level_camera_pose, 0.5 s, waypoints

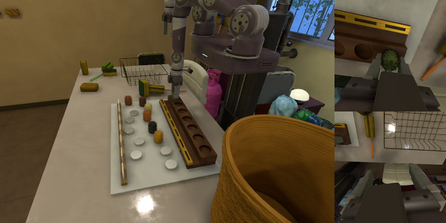R 18 223 1291, 0 100 -1, -47 0 88, 94. L 62 495 970, 0 100 0, -24 0 97, 45. Base. Camera 582, 2 54 84, 100 -3 0
R504556573500600499453500588094 L516624492500600500476500597045 B500500500

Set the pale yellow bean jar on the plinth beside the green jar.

R496569538500600499460500592059 L516624492500600500476500597059
